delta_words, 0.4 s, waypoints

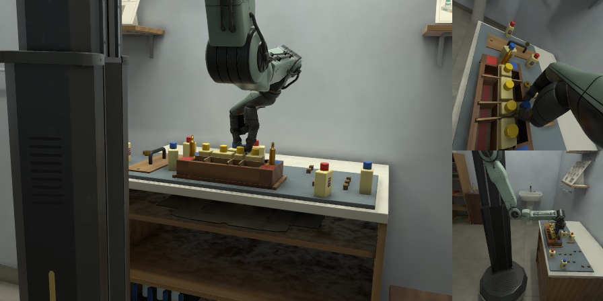R 56 222 1238, 0 100 -1, -62 0 78, 7, tips 20 37 148, 21 72 150, 8 54 76, -14 52 67. Base. Camera 327, 1 19 98, 100 -3 0

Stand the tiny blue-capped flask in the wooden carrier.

R down 1 open 3t500498500i500502500m500500500r500499500 B500500500
